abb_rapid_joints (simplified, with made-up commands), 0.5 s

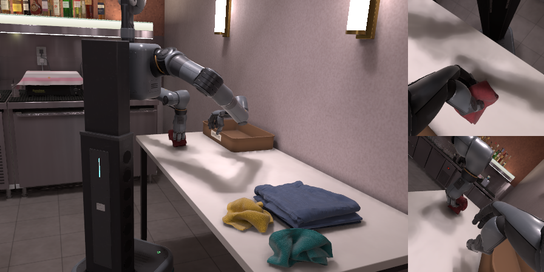R joints -56 64 17 111 -47 53 78, 299 -349 937, 16 27 -95, 50 81 31, 38, tips 17 20 124, 26 74 125, 6 74 125, -15 74 121. L joints 65 6 -93 106 55 -89 -33, 315 -121 872, 59 36 -72, 62 37 69, 23, tips 17 -27 124, 25 -66 125, 6 -66 125, -14 -60 121. Torso joints 725. Base. Camera -1388 -1015 1367, 89 38 -25, 40 -91 4
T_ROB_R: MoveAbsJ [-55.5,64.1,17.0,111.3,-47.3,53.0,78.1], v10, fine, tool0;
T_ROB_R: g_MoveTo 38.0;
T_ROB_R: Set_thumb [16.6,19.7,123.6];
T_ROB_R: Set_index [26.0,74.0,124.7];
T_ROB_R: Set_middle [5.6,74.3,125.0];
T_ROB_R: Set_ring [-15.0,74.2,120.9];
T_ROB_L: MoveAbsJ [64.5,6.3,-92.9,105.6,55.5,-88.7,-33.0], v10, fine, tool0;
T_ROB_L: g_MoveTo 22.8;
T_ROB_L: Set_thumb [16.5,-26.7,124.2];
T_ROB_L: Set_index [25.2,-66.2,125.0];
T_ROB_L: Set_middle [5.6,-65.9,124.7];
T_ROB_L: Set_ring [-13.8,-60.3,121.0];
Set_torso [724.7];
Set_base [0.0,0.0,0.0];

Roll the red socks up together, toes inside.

T_ROB_R: Set_thumb [16.7,20.3,123.6];
T_ROB_R: Set_index [25.8,73.6,124.6];
T_ROB_R: Set_middle [5.6,73.9,124.9];
T_ROB_R: Set_ring [-14.9,74.3,120.9];
T_ROB_L: MoveAbsJ [63.2,4.3,-94.4,104.0,54.5,-87.1,-32.1], v50, fine, tool0;
T_ROB_L: g_MoveTo 8.2;
T_ROB_L: Set_thumb [16.9,-30.6,123.4];
T_ROB_L: Set_index [25.3,-64.4,124.7];
T_ROB_L: Set_middle [5.6,-65.0,124.5];
T_ROB_L: Set_ring [-13.9,-59.8,121.4];
